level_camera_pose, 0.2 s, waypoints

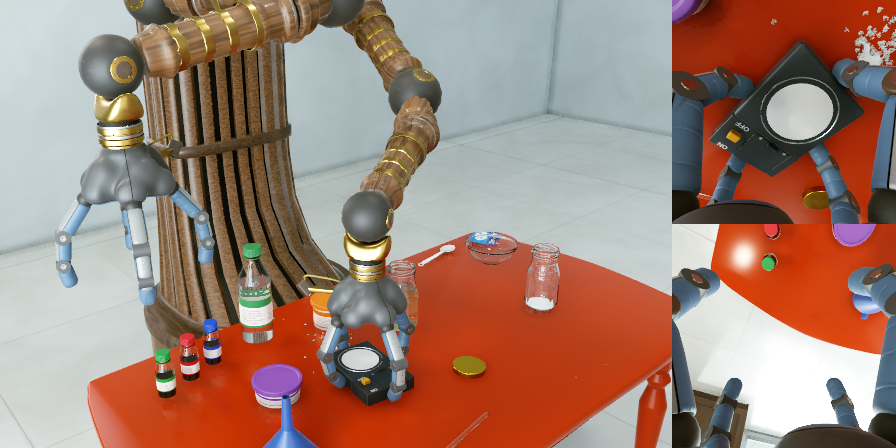R -292 414 901, 0 100 0, 36 0 -93, 170, tips 0 -94 179, 95 0 179, 0 95 179, -95 1 179. L 44 670 1015, 0 100 1, -52 -1 86, 137, tips 0 77 179, 55 -1 179, 0 -80 179, -56 -1 179. Camera 689, -1 37 93, 100 2 0
R427603475500600500536500407170t500500500i500500500m500500500r500500500 L511667504500600501448499586137t500500500i500500500m500500500r500500500

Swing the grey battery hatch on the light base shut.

Rt500499500 L511668504500600500448500586139t500502500r499500500
